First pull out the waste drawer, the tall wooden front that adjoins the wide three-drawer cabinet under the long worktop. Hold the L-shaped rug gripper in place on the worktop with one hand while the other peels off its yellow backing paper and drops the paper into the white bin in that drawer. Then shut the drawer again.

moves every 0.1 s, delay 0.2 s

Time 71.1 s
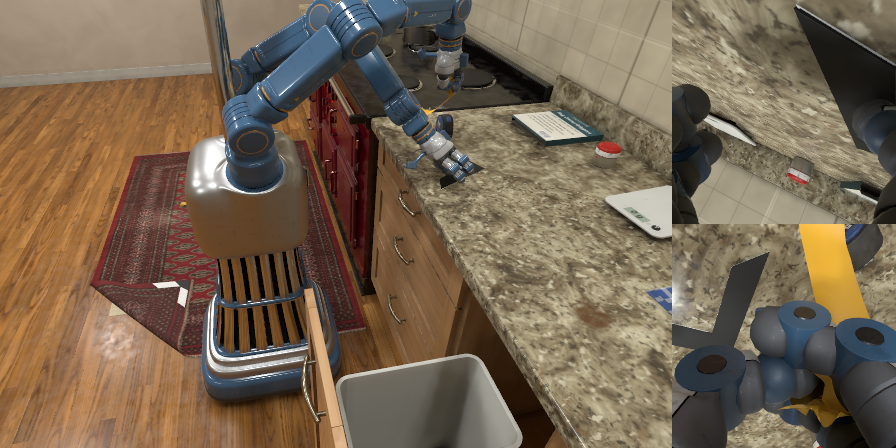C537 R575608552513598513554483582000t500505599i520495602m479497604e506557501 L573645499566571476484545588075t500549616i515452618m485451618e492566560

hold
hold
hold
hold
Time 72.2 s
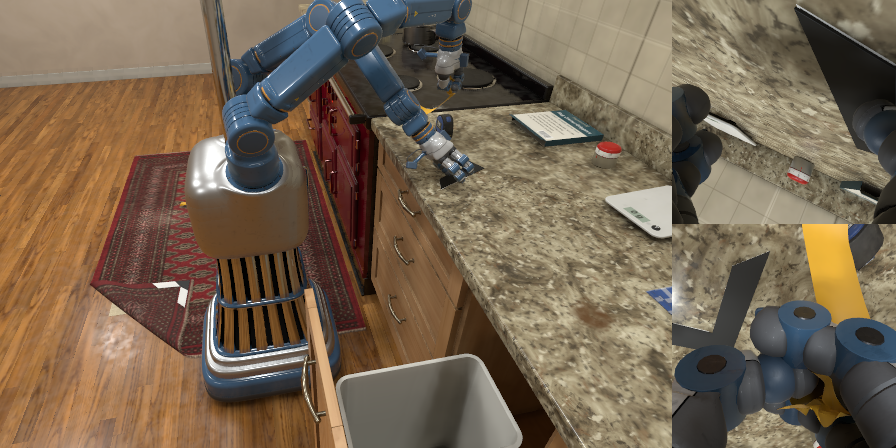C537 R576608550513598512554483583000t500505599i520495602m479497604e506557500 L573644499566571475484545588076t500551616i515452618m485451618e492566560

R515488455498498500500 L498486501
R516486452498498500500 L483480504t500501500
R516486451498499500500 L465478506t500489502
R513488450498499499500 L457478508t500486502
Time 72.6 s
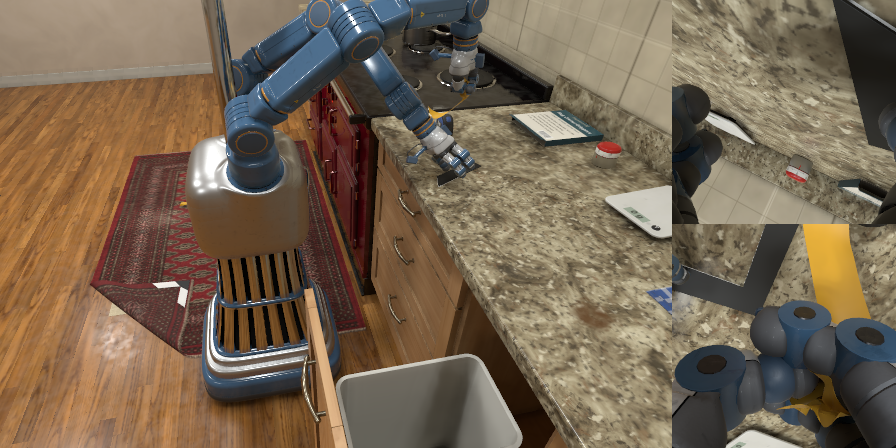C537 R582603531512599510552485584000t500505599i520495602m479497604e506557494 L570639500565572475483546587090t500564614i515452618m485451618e489561563

R511490450497499499500 L457480510t500488501e474470514
R507492449497498499500 L458483515
R502495449497498500500 L460487522
R496497448497498500500 L462491530
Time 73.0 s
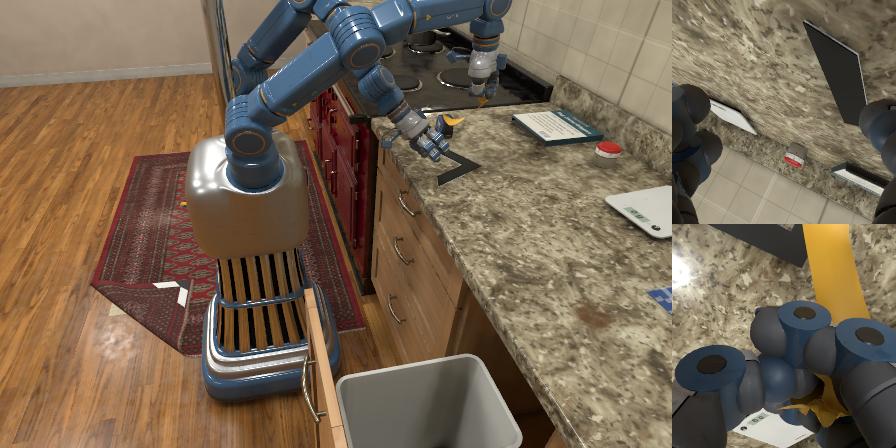C537 R587598509513599507550488586000t500505599i520495602m479497604e506559487 L552630505565571474483547587077t500551616i515452618m485451618e478547569

R491500448497498499500 L464495535
R486503449497498499500 L467499539
R483505451496498500500 L469500541
R481506452497498500500e477489473 L470500541
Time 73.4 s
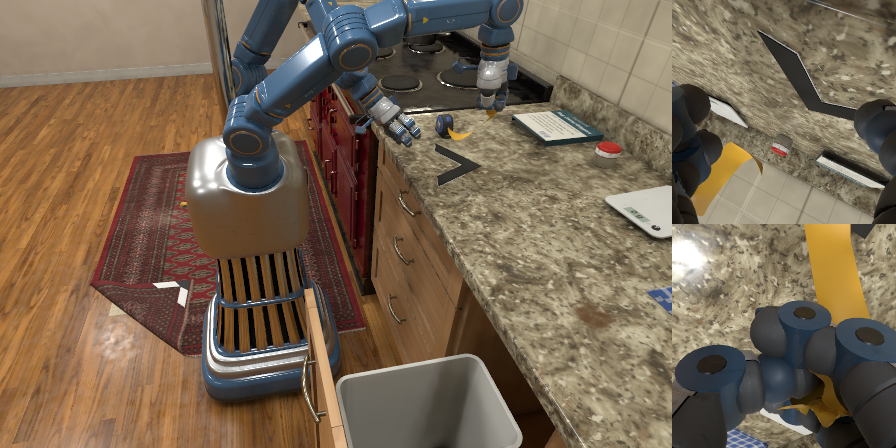C537 R583598486513599503548491588000t500505599i520495602m479497604e500555476 L537628520565571474483547587076t500550616i515452618m485451618e467538581

R480507452497498499500e476490475 L471501540
R479507451497498499500e476490480 L475501533
R479507452497498500500e478492483 L481500525
R480507452497498500500 L490500513
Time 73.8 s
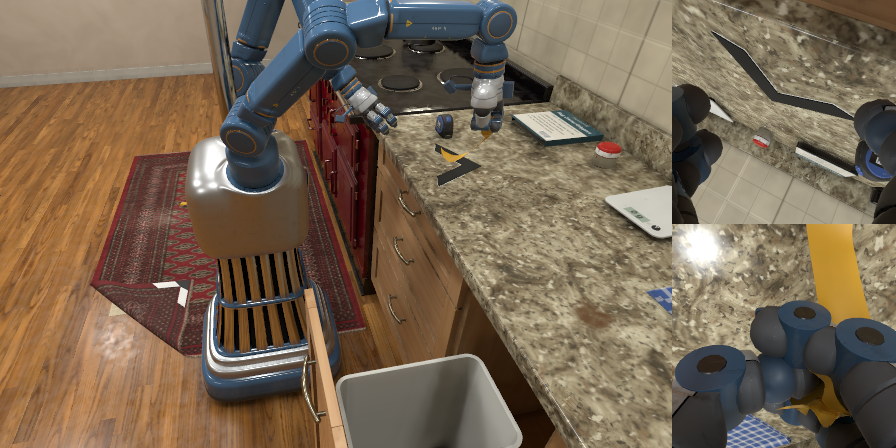C537 R574601465514599498545495589000t500505599i520495602m479497604e489550466 L525628537565571474483547587076t500550616i515452618m485451618e456534594

R481508451496498500500 L497501504
R481508451496498499500
R480507452497498499500
R479507452497498500500
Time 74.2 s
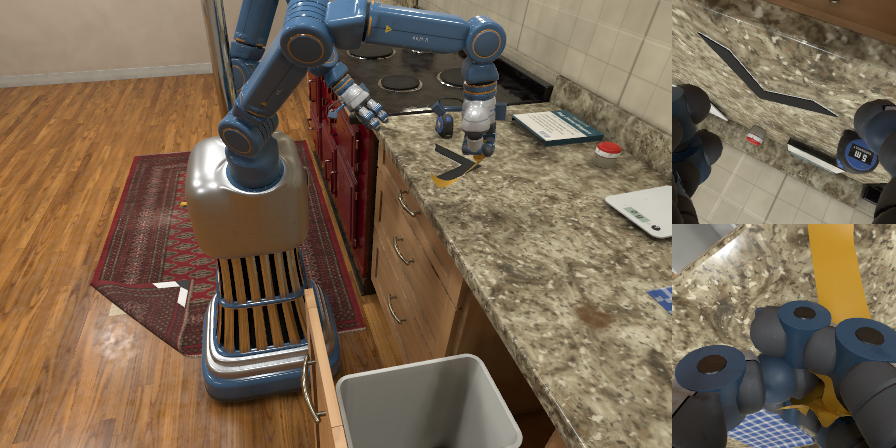C537 R565605444515599494542500591000t500505599i520495602m479497604e481548460 L522628540565571474483547587076t500550616i515452618m485451618e454533596

R479507451497498500500
R480508452497498499500
R480508452496498499500
R480510453496498500500
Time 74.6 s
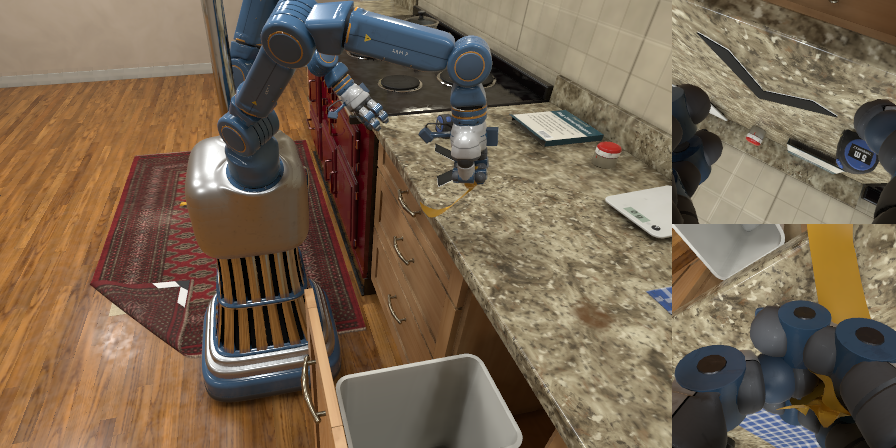C537 R556608423516598490539503592000t500505599i520495602m479497604e475547456 L522628540565572474483547587076t500550616i515452618m485451618e454533596

R482513454497498500500
R483519455497498499500
R483524457496498499500
R484529462496498500500
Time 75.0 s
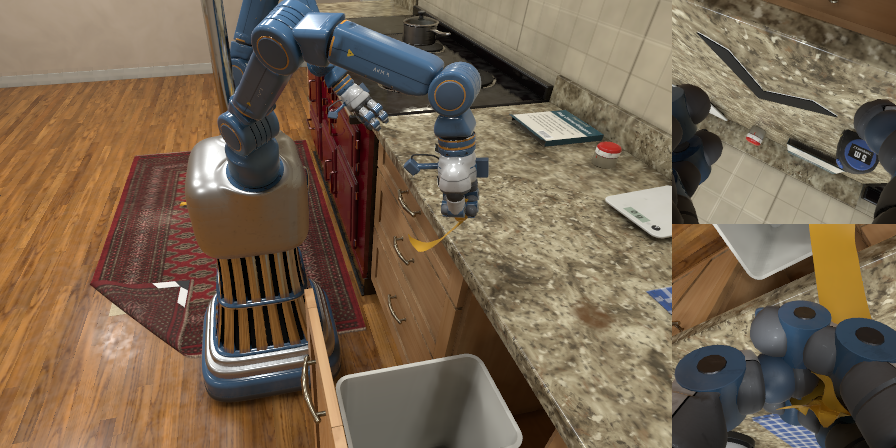C537 R547614403517598486536508593000t500505599i520495602m479497604e473550451 L522628540565572474483547587076t500550616i515452618m485451618e454533596

R487533466497498500500
R490538471497498499500
R491542475497499499500
R493544480497499500500
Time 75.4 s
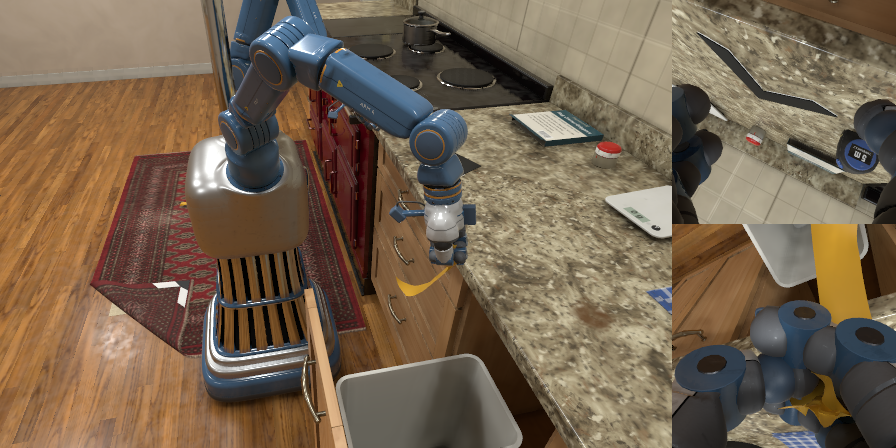C537 R541629388517597482533512594000t500505599i520495602m479497604e473556444 L522628540565572474483547587076t500550616i515452618m485451618e454533596

R495545485497498500500
R497547489
R499547491498499499500
R499547492498499499500
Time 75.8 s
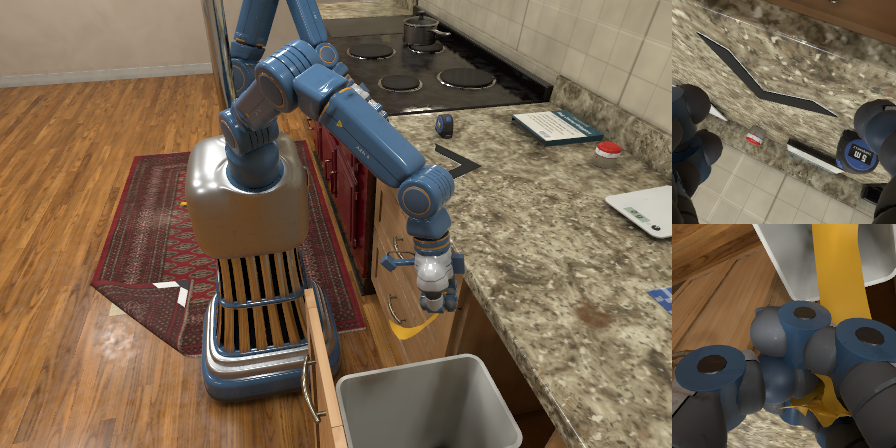C537 R538649380518596479531515594000t500505599i520495602m479497604e476564438 L522628540565571474483547587076t500550616i515452618m485451618e454533596

R499547493498499499500
R499547494498499499500
R499547494498499500500
R499548493498499500500
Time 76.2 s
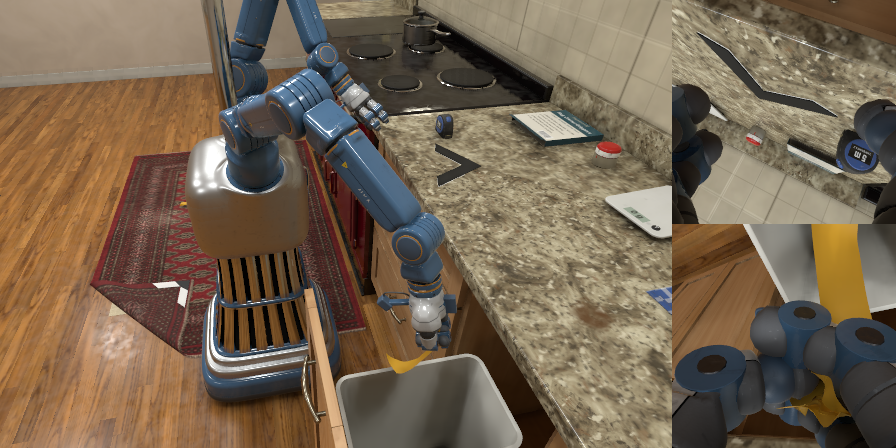C537 R538670377519595476530517594000t500505599i520495602m479497604e480575433 L522628540565571474483547587076t500550616i515452618m485451618e454533596

R500548493498499499500
R499547493498499499500
R499545494498499500500
R499538495498499500500
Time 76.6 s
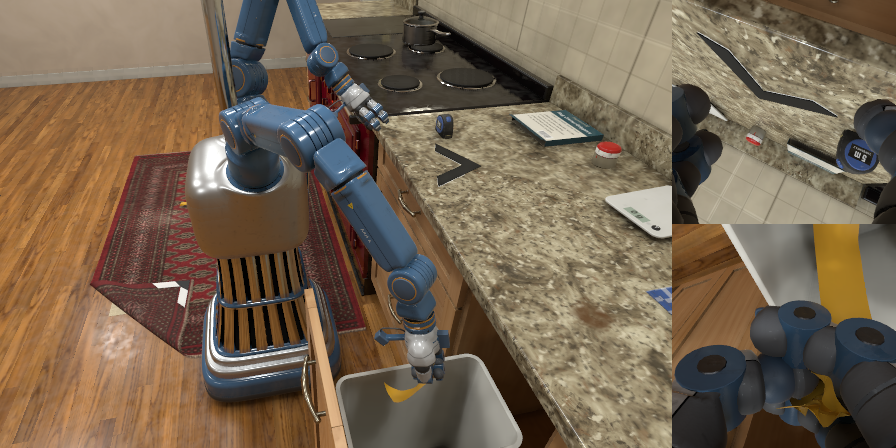C537 R538691374520595474529520594000t500505599i520495602m479497604e484590429 L522628540565571474483547587076t500550616i515452618m485451618e454533596

R500528496
R499515498
hold
R500499500
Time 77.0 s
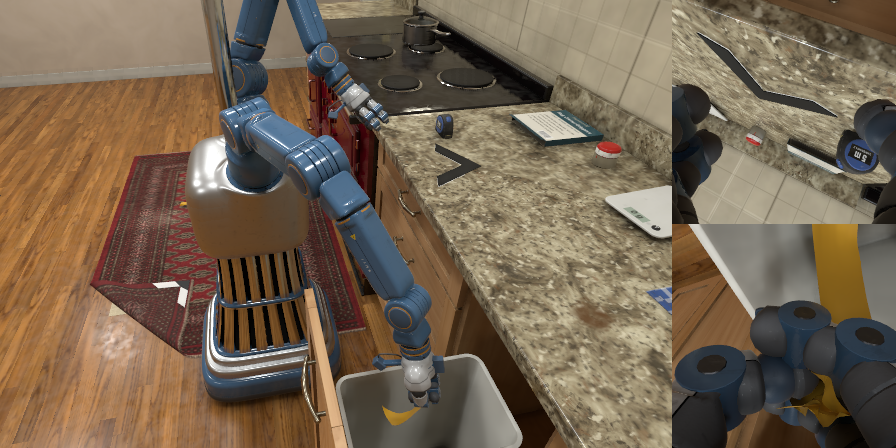C537 R538704372520594473528521594000t500505599i520495602m479497604e486601428 L522628540565572474483547587076t500550616i515452618m485451618e454533596

hold
hold
hold
hold
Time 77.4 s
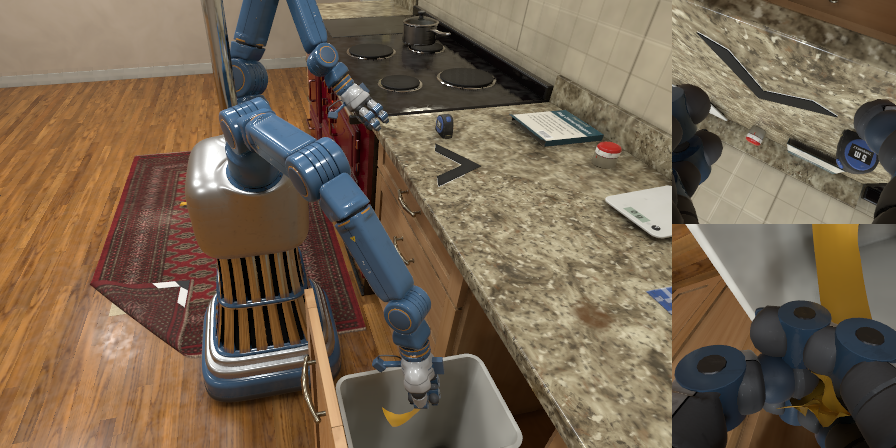C537 R538704372520594473528521594000t500505599i520495602m479497604e486601428 L522628540565571474483547587076t500550616i515452618m485451618e454533596

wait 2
Ri497497497m503495495
Rt500499503i498501502m503499500
Rt500481517i498519515m503516512
Rt500452524i498549522m502546520
Rt500430517i496568515m505566514
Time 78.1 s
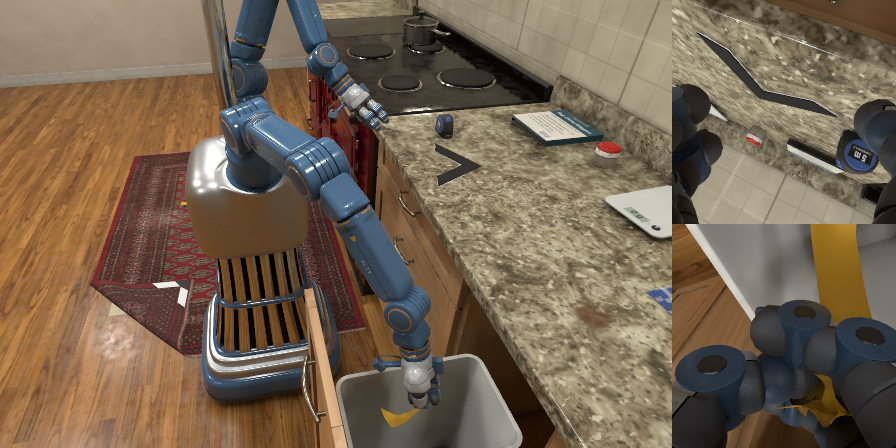C537 R538704372520594473528521594000t500505600i521496603m478497604e486601428 L522628540565571474483547587076t500550616i515452618m485451618e454533596

Rt500437505i495561505m506558506
Ri496537497
Rt500478493i497519495m503520495
Rt500489495i499512495m501513495
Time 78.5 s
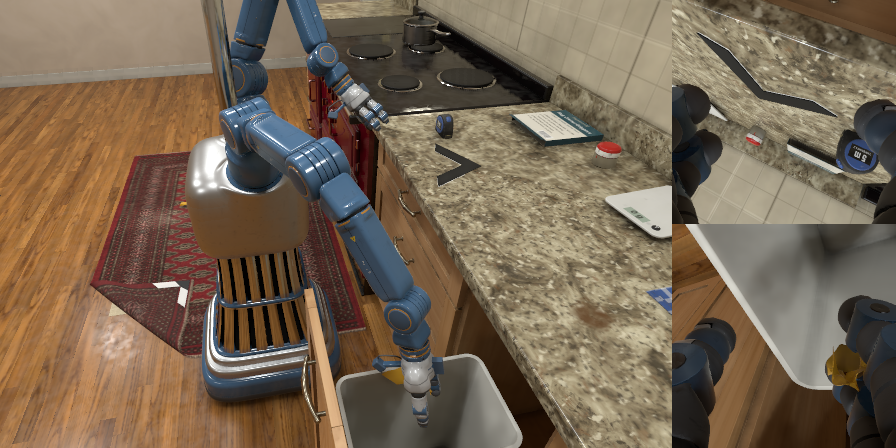C537 R538704372520594473528521594087t500444622i517554623m483553623e486601428 L522628540565571474483547587076t500550616i515452618m485451618e454533596

hold
hold
hold
hold
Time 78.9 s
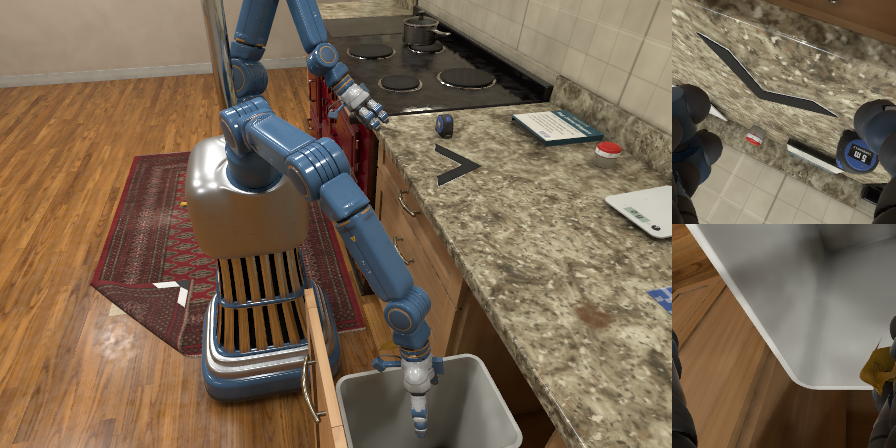C537 R538704372520594473528521594114t500429616i516568618m484568618e486601428 L522628540565571474483547587076t500550616i515452618m485451618e454533596

hold
hold
hold
hold
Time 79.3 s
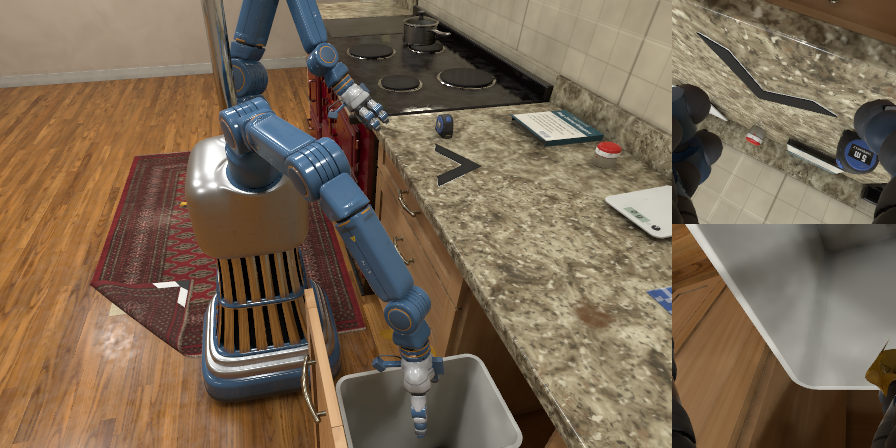C537 R538704372520594473528521594114t500428615i516570617m484570617e486601428 L522628540565571474483547587076t500550616i515452618m485451618e454533596

hold
hold
hold
hold
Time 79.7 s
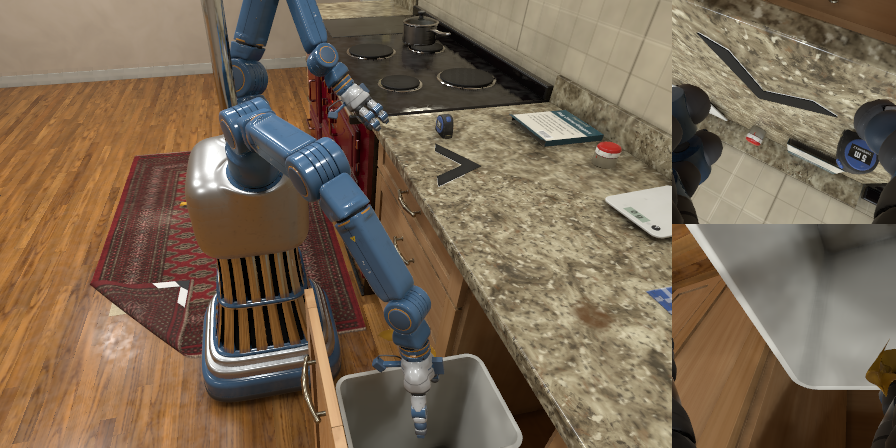C537 R538704372520594473528521594114t500428615i516570617m484570617e486601428 L522628540565571474483547587076t500550616i515452618m485451618e454533596

hold
hold
hold
hold
